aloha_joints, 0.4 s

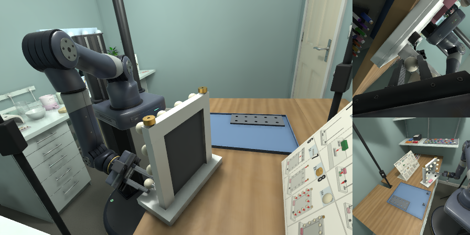R joints 53 77 100 112 76 34, 473 -212 60, 94 25 -22, -11 86 51, 28. Torso joints 580. Base. Camera 843 -413 454, -66 62 -43, 72 68 -12
[0.923, 1.342, 1.751, 1.954, 1.333, 0.592, 0.26, 0.580, 0.000, 0.000, 0.000]

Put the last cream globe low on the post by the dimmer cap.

[0.867, 1.347, 1.729, 2.029, 1.331, 0.600, 0.00, 0.580, 0.000, 0.000, 0.000]
